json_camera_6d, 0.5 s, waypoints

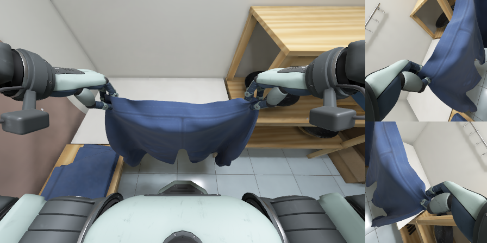R 168 -34 284, 1 54 84, -43 -76 49, 0, tips 15 42 101, 20 53 107, 5 50 106, -10 43 103. L -173 -31 283, -1 54 84, -44 75 -49, 0, tips 14 -44 99, 20 -51 105, 5 -48 105, -10 -43 102. Base. Head 0 57. Camera 627, 0 -54 -84
{"right": {"position": [0.168, -0.034, 0.284], "rotation": [-0.903, 0.364, -0.230, -0.430, -0.757, 0.491], "gripper": 0.000, "thumb": [0.015, 0.042, 0.101], "index": [0.020, 0.053, 0.107], "middle": [0.005, 0.050, 0.106], "ring": [-0.010, 0.043, 0.103]}, "left": {"position": [-0.173, -0.031, 0.283], "rotation": [0.897, 0.376, -0.232, -0.441, 0.753, -0.487], "gripper": 0.000, "thumb": [0.014, -0.044, 0.099], "index": [0.020, -0.051, 0.105], "middle": [0.005, -0.048, 0.105], "ring": [-0.010, -0.043, 0.102]}, "base": [0.000, 0.000, 0.000], "head": [-0.001, 1.000]}

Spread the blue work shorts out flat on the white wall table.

{"right": {"position": [0.168, -0.034, 0.284], "rotation": [-0.903, 0.364, -0.230, -0.430, -0.757, 0.492], "gripper": 0.000, "thumb": [0.019, 0.071, 0.080], "index": [0.017, 0.025, 0.092], "middle": [0.004, 0.036, 0.098], "ring": [-0.010, 0.043, 0.103]}, "left": {"position": [-0.173, -0.031, 0.283], "rotation": [0.897, 0.377, -0.231, -0.442, 0.753, -0.487], "gripper": 0.000, "thumb": [0.018, -0.068, 0.082], "index": [0.016, -0.025, 0.092], "middle": [0.004, -0.036, 0.098], "ring": [-0.010, -0.043, 0.102]}, "base": [0.000, 0.000, 0.000], "head": [0.002, 1.000]}
